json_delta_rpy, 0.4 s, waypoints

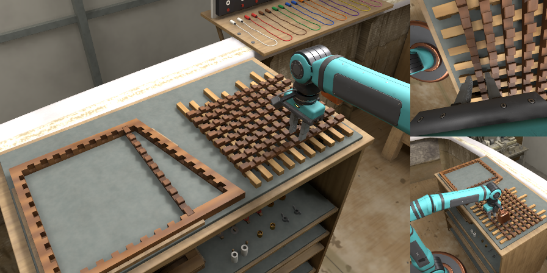R 528 73 75, 1 0 -100, 97 25 1, 28. Camera -143 564 788, 70 -22 -67, -32 -95 -2

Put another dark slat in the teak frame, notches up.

{"arm": {"position": {"x": 0.8, "y": 0.0, "z": -28.1}, "rotation": {"roll": 0.3, "pitch": 0.1, "yaw": 0.1}}}
